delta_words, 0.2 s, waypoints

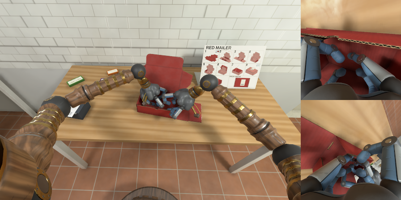R 113 669 501, -58 81 4, -78 -58 24, 14, tips 0 1 179, 34 0 132, 0 35 132, -34 0 132. L 46 711 573, 39 92 -6, -78 29 -55, 12, tips 0 -2 176, 34 0 132, 0 -34 132, -35 0 132. Base. Camera 729, 0 76 65, 100 0 0

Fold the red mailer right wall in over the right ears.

R right 2 down 1 away 2 cw 1 close 1t500500499i500500500m500499500r500500500 L left 1 down 8 near 2 tipleft 1 open 26t500525511i500500500r500500500 B500500500
